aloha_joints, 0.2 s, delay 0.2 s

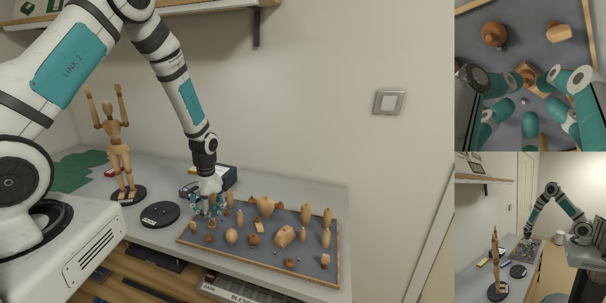R joints 19 41 117 -1 22 -29, 487 -150 78, 0 0 -100, 98 17 0, 32, tips 0 -24 147, 22 -7 146, 14 19 147, -14 19 147, -23 -7 147. Torso joints 801. Camera -141 -408 600, 88 26 -41, 26 -96 -4
[0.337, 0.715, 2.035, -0.010, 0.391, -0.501, 0.20, 0.000, -0.024, 0.147, 0.022, -0.007, 0.146, 0.014, 0.019, 0.147, -0.014, 0.019, 0.147, -0.023, -0.007, 0.147, 0.801]

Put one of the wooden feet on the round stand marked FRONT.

[0.342, 0.725, 2.031, -0.009, 0.386, -0.501, 0.20, 0.000, -0.025, 0.147, 0.022, -0.008, 0.146, 0.015, 0.019, 0.146, -0.014, 0.019, 0.146, -0.023, -0.007, 0.146, 0.801]
